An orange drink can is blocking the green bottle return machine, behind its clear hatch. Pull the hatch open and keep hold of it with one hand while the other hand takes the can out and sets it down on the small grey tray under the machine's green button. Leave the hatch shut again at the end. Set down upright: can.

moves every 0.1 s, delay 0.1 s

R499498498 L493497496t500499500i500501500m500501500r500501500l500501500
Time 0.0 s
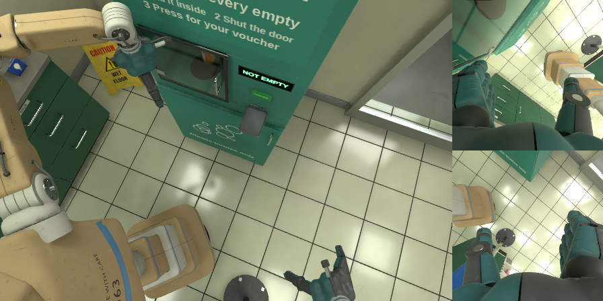C575 R574742211499594535596492525156t500404681i543593684m514593684r486593684l457593684e502706154 L431706372500600500539500408156t500597680i543407683m514407683r486407683l457407683e353629342

R493498505502497500500 L496503492495494497500t500494500i500506500m500506500r500506500l500506500e497524507
R484496516506493500500 L502511486487485493500t500488500i500512500m500512500r500512500l500512500
R478496524508491500500 L506517483482479491500t500489500i500512500m500512500r500512500l500512500
R474494529509489500500 L508520481478474490500t500490500i500511500m500511500r500511500l500511500
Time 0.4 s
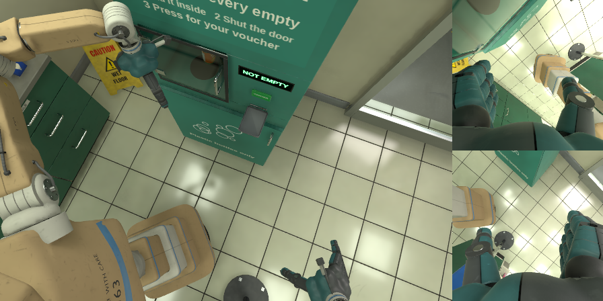C575 R569742216496592540595490531156t500404681i543593684m514593684r486593684l457593684e501708154 L433710369507599488552486416147t500589681i543415684m514415684r486415684l457415684e351635344

R470494533510487500500 L511523478474471490500t500490499i500511500m500511500r500511500l500511500
R468493534511486500500 L512522479473469491500t500490499i500511500m500511500r500511500l500511500
R468494534511486500500 L512520481474469492500t500490500i500511500m500511500r500511500l500511500
R468493534511487499500 L511517484474469493500t500489500i500511500m500511500r500511500l500511500
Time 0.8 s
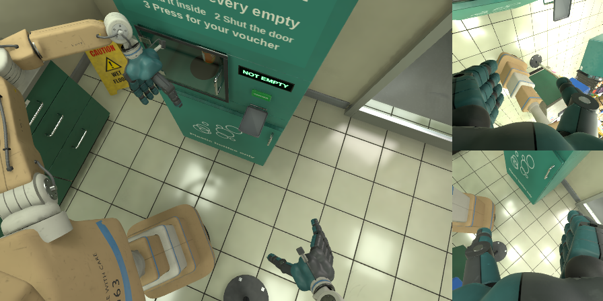C575 R556739232488585551586484548156t500404681i543593684m514593684r486593684l457593684e497713158 L440721361533586460578451460122t500577681i543429684m514429684r486429684l457429684e348648345

R468493534512488499500 L510514488474468493500t500489500i500511500m500511500r500511500l500511500
R467492535512487499500 L509513491474468493500t500489500i500511500m500511500r500511500l500511500
R467492535512487499500 L508512492474468493500t500489500i500511500m500511500r500511500l500511500
R466492535512488498500 L506510494473469494500t500489500i500511500m500511500r500511500l500511500
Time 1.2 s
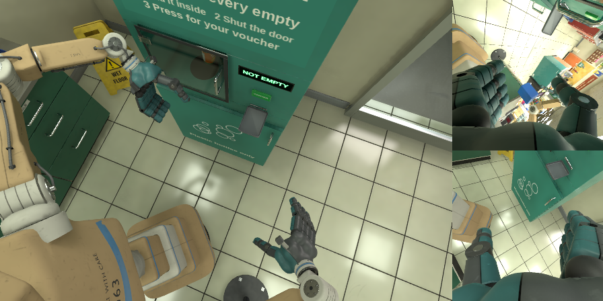C575 R542736248479576562575472560156t500404681i543593684m514593684r486593684l457593684e491719164 L446728357563562453576439522098t500566681i543442684m514442684r486442684l457442684e341656343

R467493534512489497500 L505507496472470494500t500489500i500512500m500512500r500512500l500512500
R467492535512489497500 L503504498472470494500t500489500i500512500m500512500r500512500l500512500
R466491535513489498500 L502503498471470494500t500489500i500505500m500505500r500505500l500505500
R465491535513490498500 L500501499470471494500t500489500i500506500m500506500r500506500l500506500
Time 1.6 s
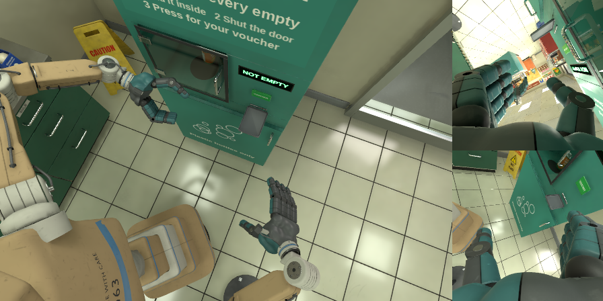C575 R527734264470565570562458566156t500404681i543593684m514593684r486593684l457593684e484723173 L449732357587538467548456576073t500555681i543456684m514456684r486456684l457456684e332665338

R466492534513490497500 L499499499470472494500t500489500
R466491534513491497500 L497497500469474494500t500495499i500505499m500505499r500505499l500505499
R468491532512492497500 L497496500469475493500t500499499i500502499m500502499r500502499l500502499
R479494520508495498500 L496495500469477492500t500498500i500501500m500501500r500501500l500501500
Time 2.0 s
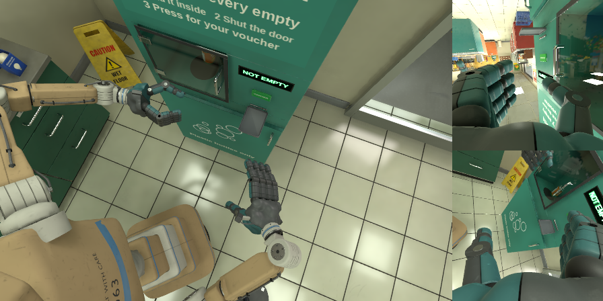C575 R511730281462552576550442565156t500404681i543593684m514593684r486593684l457593684e475726183 L449733359598519494507498600059t500546681i543461684m514461684r486461684l457461684e324673332

R492497506 L496494500469479492500t500489498i500504499m500504499r500504499l500504499
L497493500469481492500t500498500i500499500m500499500r500499500l500499500
R501498497 L497493500470483491500t500499500i500499500m500499500r500499500l500499500
L497494501471484491500
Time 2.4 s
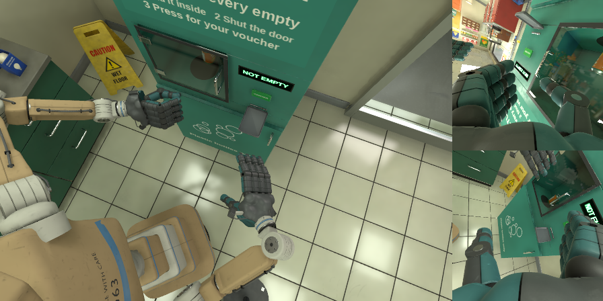C575 R508729284460549577547439563156t500404681i543593684m514593684r486593684l457593684e471727187 L448732360598510519479545587053t500541680i543462683m514462683r486462683l457462683e318679325

L498495502470484490500
L500496501470485489500
L502496501470486489500
L504497501470487489500
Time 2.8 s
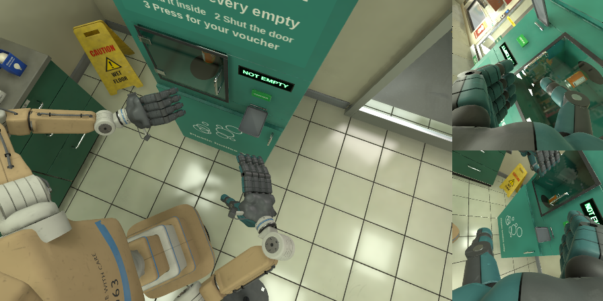C575 R508729284460549577547439563156t500404681i543593684m514593684r486593684l457593684e471727187 L447731362592508538472582550055t500542680i543461683m514461683r486461683l457461683e315686320

L506498500469487487500
L508499500468486485500
L510500500467486484500
L512500500466486483500
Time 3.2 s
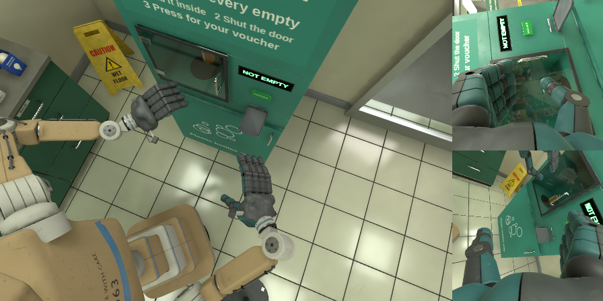C575 R508729284460549577547439563156t500404681i543593684m514593684r486593684l457593684e471727187 L451731363585511552487599499055t500542680i543461683m514461683r486461683l457461683e316697315

L514500500466485482500
L516501499467484481500
L517501498468483480500
L519500497469482479500
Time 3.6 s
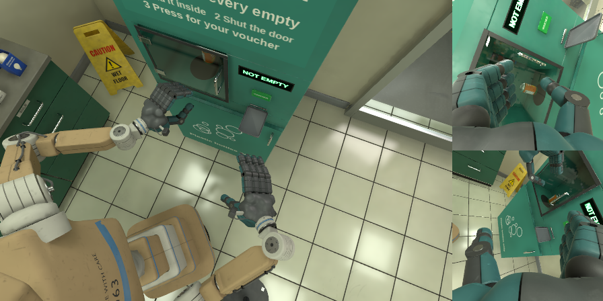C575 R508729284460549577547439563156t500404681i543593684m514593684r486593684l457593684e471727187 L458732364574518564522584451055t500542680i543461683m514461683r486461683l457461683e325714308

L520500497471482479500
L521501497471481478500
L521501497471480478500
L522500497472479478500
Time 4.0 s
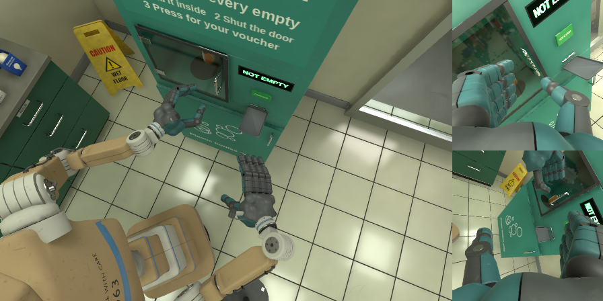C575 R508729284460549577548439563156t500404681i543593684m514593684r486593684l457593684e471727187 L467734363562527574562541433055t500542680i543461683m514461683r486461683l457461683e344733299

L521499496474479479500
L513498496484486487500
L504498498495495495500
hold
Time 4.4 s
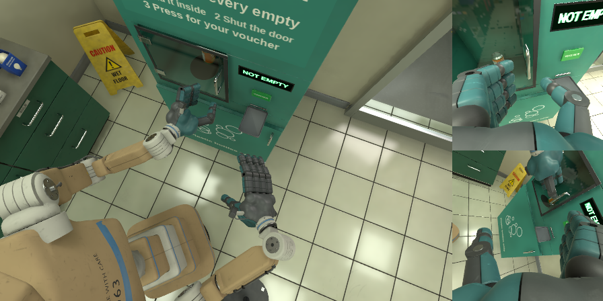C575 R508729284460549577548439563156t500404681i543593684m514593684r486593684l457593684e471727187 L475734363550537578583503445055t500542680i543461683m514461683r486461683l457461683e366741293

L497498499
hold
L500498498
R500498497 L501497498
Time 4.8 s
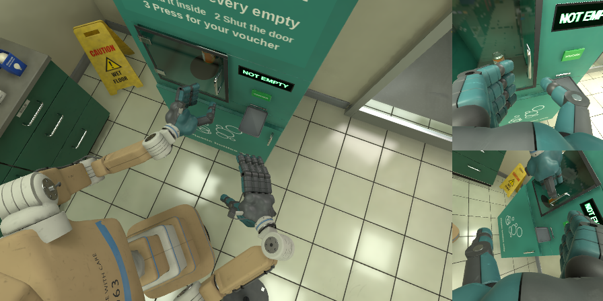C575 R508729284460549577547439563156t500404681i543593684m514593684r486593684l457593684e471727187 L474734363551536578583503445055t500542680i543461683m514461683r486461683l457461683e366741293

R500497496 L500496497
hold
hold
hold
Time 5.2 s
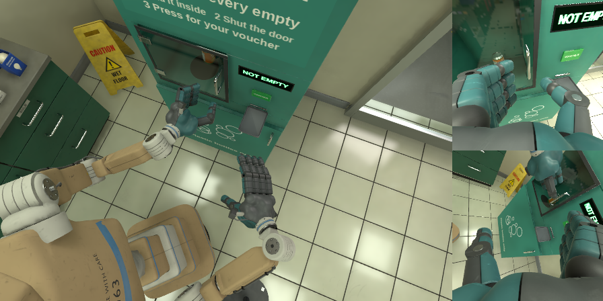C575 R508729284460549577547439563156t500404681i543593684m514593684r486593684l457593684e471727187 L474734362551536578583503445055t500542680i543461683m514461683r486461683l457461683e366741293

hold
L509501509499497500500t500497500i500503500m500503500r500503500l500503500
L518504520498494499500t500491500i500508500m500508500r500508500l500508500
L520505522498494499500t500498500i500501500m500501500r500501500l500501500
L515505520498494499500t500489498i500504500m500504500r500504500l500504500
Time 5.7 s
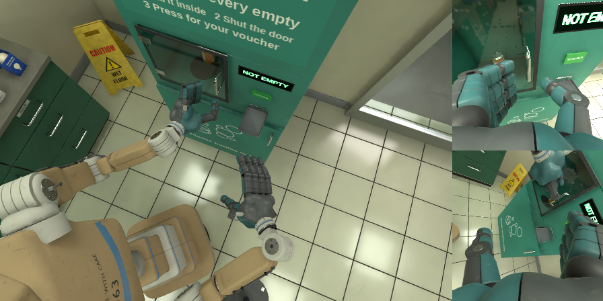C575 R508729284460549577547439563156t500404681i543593684m514593684r486593684l457593684e471727187 L478735367548537580585502448050t500540680i543464683m514464683r486464683l457464683e372741296

L511505517498494500500t500497500i500503500m500503500r500503500l500503500
L509505514499493501500t500496500i500504500m500504500r500504500l500504500
R498498498 L507504511499492501500t500497501i500504500m500504500r500504500l500504500
L506503509498492501500t500496500i500501500m500501500r500501500l500501500
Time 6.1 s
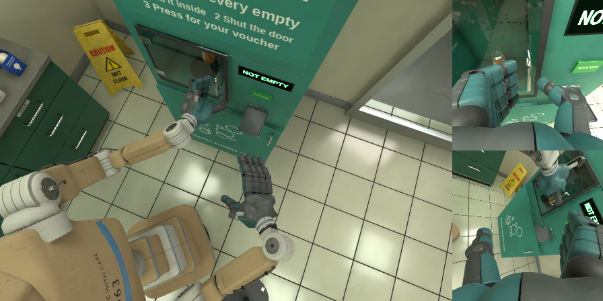C575 R508729284460549577547439563156t500404681i543593684m514593684r486593684l457593684e471727187 L484739376540540583590500456040t500534680i543468683m514468683r486468683l457468683e382739300

L503501505499495500500t500486496i500505499m500505499r500505499l500505499
Lt500499500i500500501m500500501r500500501l500500501
Lt500491498i500504500m500504500r500504500l500504500
Lt500504502i500500501m500500501r500500501l500500501
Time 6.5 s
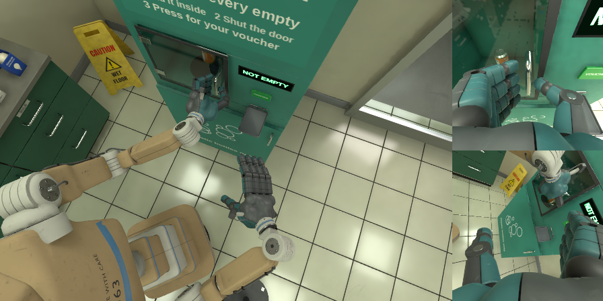C575 R508729284460549577548439563156t500404681i543593684m514593684r486593684l457593684e471727187 L486740379533541585593500464030t500527679i543471683m514471683r486471683l457471683e388739300

Lt500501501i500502500m500502500r500502500l500502500
L502499502t500499501i500504500m500504500r500504500l500504500
L502500505500500500500t500497501
L503500505500500500500i500504500m500504500r500504500l500504500
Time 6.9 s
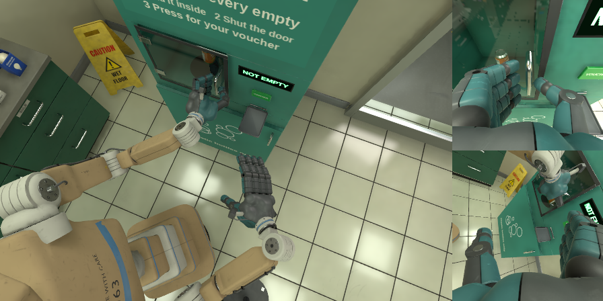C575 R508729284460549577547439563156t500404681i543593684m514593684r486593684l457593684e471727187 L485740379533540585593500464028t500528680i543473683m514473683r486473683l457473683e388739300

L504500505500500500500t500496500i500504500m500504500r500504500l500504500
L505500505500500500500t500496500i500504500m500504500r500504500l500504500
L505500505500500501500t500495500i500504500m500504500r500504500l500504500
L505500505500500501500t500501500i500504500m500504500r500504500l500504500
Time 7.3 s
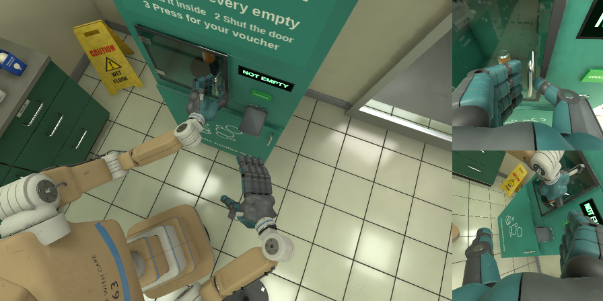C575 R508729284460549577547439563156t500404681i543593684m514593684r486593684l457593684e472727187 L485740379530538587595499468021t500524680i543477683m514477683r486477683l457477683e390739298

L504500504i500504500m500504500r500504500l500504500
L499500496i500504500m500504500r500504500l500504500
L492500487i500504500m500504500r500504500l500504500
L484499478499503501500i500504500m500504500r500504500l500504500
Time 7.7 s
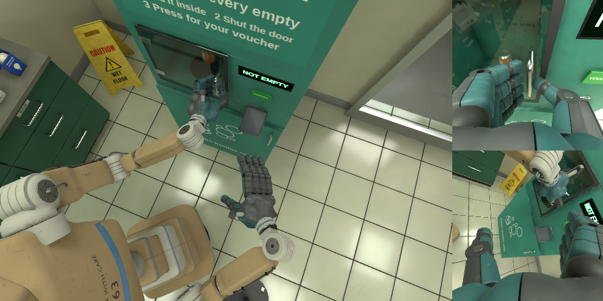C575 R508729284460549577548439563156t500404681i543593684m514593684r486593684l457593684e472727187 L485741379529537588595500469018t500525680i543480683m514480683r486480683l457480683e391740296

L479496471500503500500i500504500m500504500r500504500l500504500
L474496467500503500500i500504500m500504500r500504500l500504500
L471498466500503500500i500504500m500504500r500504500l500504500
L469499469500503500500i500504500m500504500r500504500l500504500
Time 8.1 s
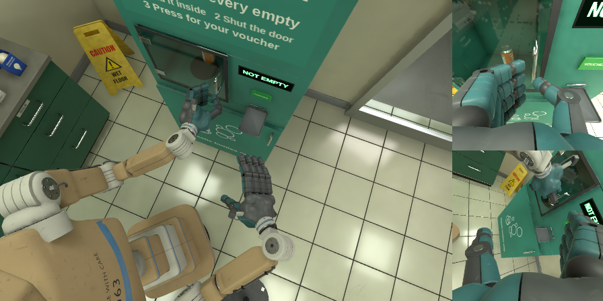C575 R508729284460549577547439563156t500404681i543593684m514593684r486593684l457593684e471727187 L477741368532538587594500465014t500525680i543485683m514485683r486485683l457485683e382744286

L467500471500504500500i500504500m500504500r500504500l500504500
L465500472501504500500i500504500m500504500r500504500l500504500
L463499474502504499500i500499500m500499500r500499500l500499500
L464498477503504498500t500495499i500501500m500501500r500501500l500501500
